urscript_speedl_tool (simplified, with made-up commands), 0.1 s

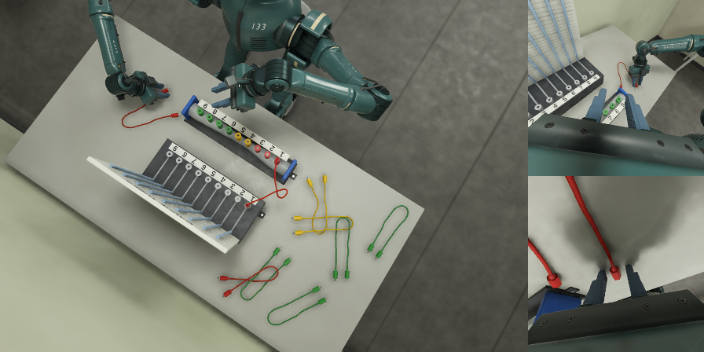R -384 1172 480, 40 88 25, -53 0 85, 34. L -133 860 333, -78 62 -2, -3 -1 100, 34. Base. Camera 1187, 0 99 13, 100 0 0

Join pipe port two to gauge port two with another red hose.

right: speedl(in_tool([0.001, -0.007, 0.008, 0.08, -0.06, 0.05]), a=5)
right: rq_move(255)
left: speedl(in_tool([0.000, 0.000, 0.000, 0.00, 0.00, 0.00]), a=5)
left: rq_move(177)
set_base([0.000, 0.000, 0.00])
